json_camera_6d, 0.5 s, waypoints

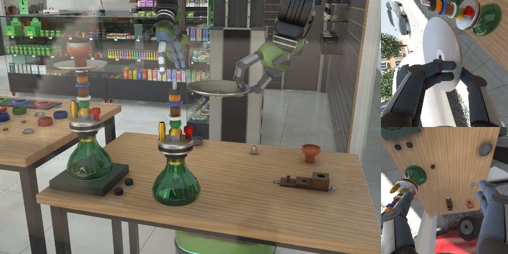R -63 -201 1311, 16 96 24, 38 -29 88, 126, tips 0 -72 145, 12 71 146, -12 71 147. L 117 -107 996, -81 58 5, 56 75 35, 0, tips 0 20 150, 12 10 129, -12 11 129. Base. Camera 1277, 0 -95 -31
{"right": {"position": [-0.063, -0.201, 1.311], "rotation": [-0.912, 0.053, 0.406, 0.375, -0.289, 0.881], "gripper": 0.126, "thumb": [0.000, -0.072, 0.145], "index": [0.012, 0.071, 0.146], "middle": [-0.012, 0.071, 0.147]}, "left": {"position": [0.117, -0.107, 0.996], "rotation": [-0.160, -0.311, 0.937, 0.559, 0.754, 0.346], "gripper": 0.000, "thumb": [0.000, 0.020, 0.150], "index": [0.012, 0.010, 0.129], "middle": [-0.012, 0.011, 0.129]}, "base": [0.000, 0.000, 0.000]}

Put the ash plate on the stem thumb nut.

{"right": {"position": [-0.063, -0.201, 1.311], "rotation": [-0.912, 0.053, 0.406, 0.375, -0.288, 0.881], "gripper": 0.126, "thumb": [0.000, -0.072, 0.145], "index": [0.012, 0.071, 0.146], "middle": [-0.012, 0.071, 0.147]}, "left": {"position": [0.027, -0.172, 1.022], "rotation": [0.380, -0.291, 0.878, 0.508, 0.859, 0.064], "gripper": 0.000, "thumb": [0.000, -0.009, 0.138], "index": [0.012, 0.020, 0.123], "middle": [-0.012, 0.021, 0.123]}, "base": [0.000, 0.000, 0.000]}
